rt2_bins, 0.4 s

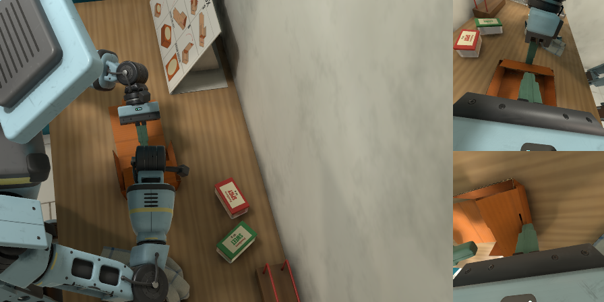R 387 -5 846, 1 19 -98, -4 -98 -20, 0. L 395 92 894, -6 -86 -50, -100 7 -1, 0. Base. Camera 246 -793 2281, 22 49 -84, 95 -30 7

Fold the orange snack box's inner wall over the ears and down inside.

0 128 128 128 128 128 128 255 126 100 99 128 127 129 255 128 128 128
